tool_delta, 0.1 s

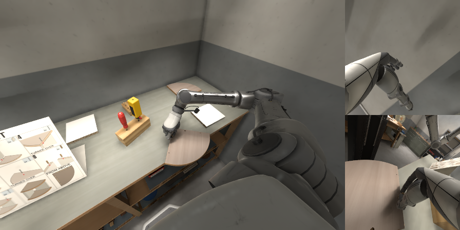R -2 557 376, -4 100 -5, -61 -6 -79, 0, tips 18 39 122, 19 61 124, 7 48 70, -11 45 63. L -736 119 145, -64 65 40, 39 73 -56, 104, tips 9 10 133, 25 -112 135, 7 -113 135, -11 -113 131. Base. Head -33 45. Camera 591, 0 71 70, 100 0 0

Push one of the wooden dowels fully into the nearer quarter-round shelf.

R500500500500500500502t500497500i500503500m500500500r500500500 L500500500500500500500t500500500m500500500 B500500500
